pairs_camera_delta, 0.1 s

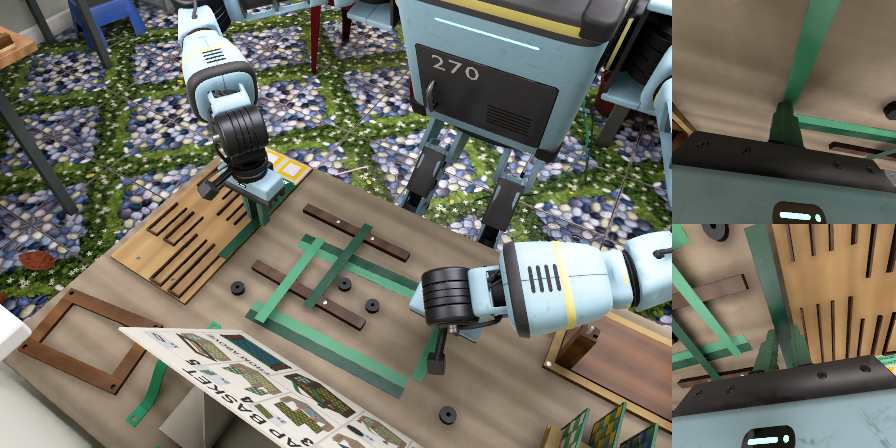R -149 -16 920, 1 63 77, -84 -42 35, 18. L 193 166 822, 21 33 92, -85 -40 33, 0. Base. Camera 758, 0 -63 -78

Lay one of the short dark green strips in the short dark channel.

R: position x=-53 y=-23 z=+18 rotation rx=+0.1 ry=-0.1 rz=+0.1 grip=-4 | L: position x=+17 y=-15 z=+16 rotation rx=+0.4 ry=+0.5 rz=+0.2 grip=+1 | base forward=+0 left=+0 turn_left=+0.0
